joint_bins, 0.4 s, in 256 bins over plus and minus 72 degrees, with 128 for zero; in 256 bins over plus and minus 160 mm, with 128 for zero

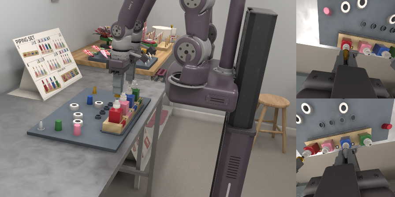R joints -30 10 29 117 1 24 31, 316 -40 181, 0 0 -100, -2 -100 0, 16. L joints -13 2 36 120 0 22 13, 315 130 179, -1 0 -100, -1 -100 0, 16. Torso joints 757. Base. Camera -22 1276 596, 18 -92 -35, -97 -22 10

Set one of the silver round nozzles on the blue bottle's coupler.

128 128 128 128 127 128 129 32 127 128 128 128 128 128 129 32 128 128 128 128
